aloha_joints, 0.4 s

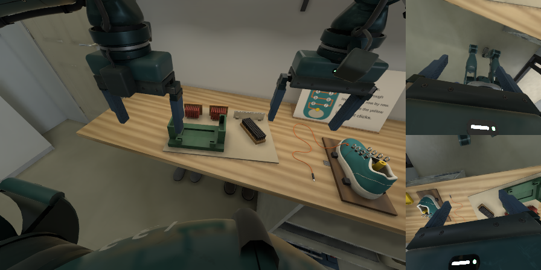R joints 117 35 -91 105 -65 98 -109, 399 -119 1128, 0 0 -100, 0 100 0, 110. L joints 128 52 -94 125 -55 98 -105, 305 178 1137, 0 0 -100, 0 -100 0, 110. Torso joints 390. Base. Camera 109 20 1321, 69 18 -70, 25 -97 0
[2.242, 0.904, -1.635, 2.188, -0.961, 1.704, -1.828, 1.00, 2.043, 0.619, -1.591, 1.828, -1.132, 1.713, -1.902, 1.00, 0.390, 0.000, 0.000, 0.000]

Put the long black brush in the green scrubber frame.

[2.237, 0.903, -1.639, 2.180, -0.966, 1.704, -1.835, 1.00, 2.039, 0.614, -1.594, 1.817, -1.135, 1.713, -1.909, 1.00, 0.390, 0.010, -0.001, 0.019]
